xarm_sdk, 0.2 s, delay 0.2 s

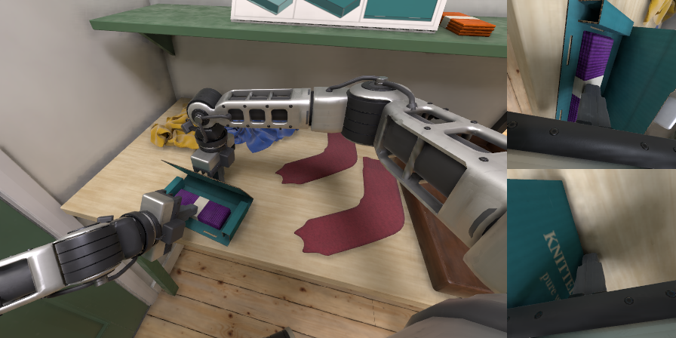R 500 -60 18, 1 0 -100, 73 -69 1, 0. L 417 21 35, 58 -55 -60, 44 -42 80, 0. Base. Head -18 45. Camera 117 -26 429, 68 -23 -70, -32 -95 0
right.set_servo_cartesian([500.1, -59.5, 18.4, 179.6, 0.0, 46.5])
right.set_gripper_position(0)
left.set_servo_cartesian([417.4, 21.0, 34.9, 127.0, 0.0, 46.4])
left.set_gripper_position(0)
base.move(0.0, 0.0, 0.0)
head.move(-18.5, 44.6)

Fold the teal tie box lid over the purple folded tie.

right.set_servo_cartesian([487.5, -46.7, 35.0, 180.0, -0.1, 46.7])
left.set_servo_cartesian([416.9, 21.5, 27.9, 128.1, 0.2, 46.6])
base.move(0.0, 0.1, 0.0)
head.move(-18.6, 44.5)
